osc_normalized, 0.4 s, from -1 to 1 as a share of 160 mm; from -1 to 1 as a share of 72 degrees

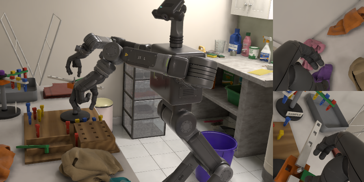R 438 -378 1071, 3 -4 -100, 69 -72 5, 44, tips 18 13 126, 24 73 125, 6 72 125, -10 40 66, -21 39 60. L 498 310 1126, 0 0 -100, -100 0 0, 30, tips 15 -24 124, 23 -69 125, 6 -69 125, -10 -41 66, -21 -39 59. Base. Camera 684 1395 1542, -32 -90 -30, -95 32 4

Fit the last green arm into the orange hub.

[-0.075, 0.296, 0.034, -0.028, -0.001, -0.148, 0.24, -0.020, 0.060, -0.012, 0.000, 0.000, 0.000, 0.000, 0.000, 0.000, 0.000, 0.000, 0.000, 0.000, 0.000, 0.000, -0.006, 0.004, 0.002, 0.000, 0.000, 0.000, 0.36, 0.000, 0.000, 0.000, 0.000, 0.000, 0.000, 0.000, 0.000, 0.000, 0.000, 0.000, 0.000, 0.000, 0.000, 0.000, 0.000, 0.000, 0.000]
